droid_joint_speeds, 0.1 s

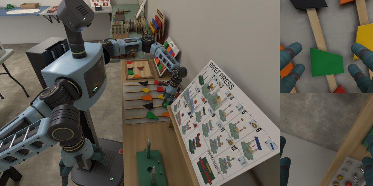R joints 111 113 -81 137 -74 115 163, 250 -403 229, -1 0 -100, 73 68 0, 112, tips 19 -66 131, 19 66 131, -19 66 131, -19 -66 131. L joints 92 41 -105 88 -77 84 139, 469 194 48, -24 -2 -97, -7 100 0, 69, tips 18 43 131, 19 -42 131, -19 -42 131, -19 43 131. Torso joints 674. Base. Camera 486 -607 747, -18 75 -63, 97 23 0

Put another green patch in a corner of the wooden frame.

[0.00, -0.01, 0.00, -0.01, 0.00, 0.00, 0.00, 0.00, 0.000, 0.000, 0.000, 0.000, 0.000, 0.000, 0.000, 0.000, 0.000, 0.000, 0.000, 0.000, -0.08, -0.02, -0.03, -0.05, -0.05, -0.08, -0.04, 0.43, 0.000, -0.032, 0.000, 0.000, 0.043, 0.000, 0.000, 0.034, 0.000, 0.000, -0.034, 0.000, 0.000, 0.000, 0.000, 0.00]
